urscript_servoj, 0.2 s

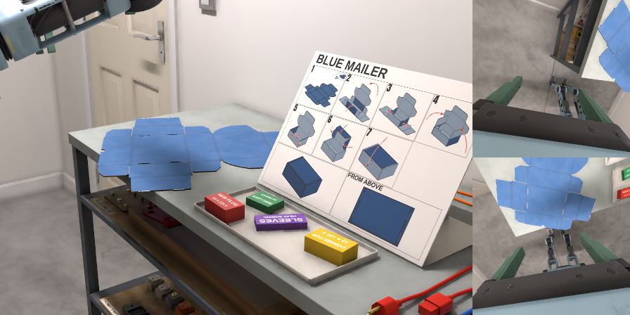R joints 128 7 -70 82 -74 113 -99, 432 5 345, 0 0 -100, 0 -100 0, 110. L joints 54 93 -21 116 106 -92 29, 366 447 190, 7 -18 -98, 5 -98 18, 110. Torso joints 457. Base. Camera -31 -1264 486, 48 81 -35, 86 -51 0
servoj([2.2305, 0.1277, -1.2253, 1.4382, -1.2972, 1.9797, -1.7210]) # right
rq_move(0) # right
servoj([0.9348, 1.6281, -0.3638, 2.0202, 1.8439, -1.6018, 0.5032]) # left
rq_move(0) # left
set_torso([0.457])
set_base([0.000, 0.000, 0.0000])

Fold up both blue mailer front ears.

servoj([2.2281, 0.1281, -1.2259, 1.4388, -1.2975, 1.9791, -1.7212]) # right
servoj([1.0251, 1.5345, -0.4660, 2.0172, 1.8034, -1.5762, 0.5268]) # left
set_base([0.000, 0.000, 0.0001])
